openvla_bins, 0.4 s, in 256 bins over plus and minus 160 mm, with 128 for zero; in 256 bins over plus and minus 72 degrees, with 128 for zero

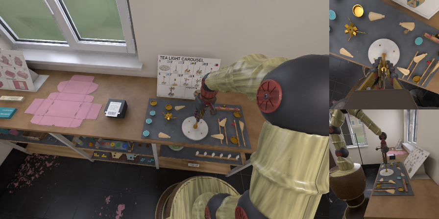R 198 41 832, 0 56 83, 94 -27 18, 11. Base. Camera 862, 0 -57 -82

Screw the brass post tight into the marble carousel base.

128 128 128 128 180 203 0 128 128 128
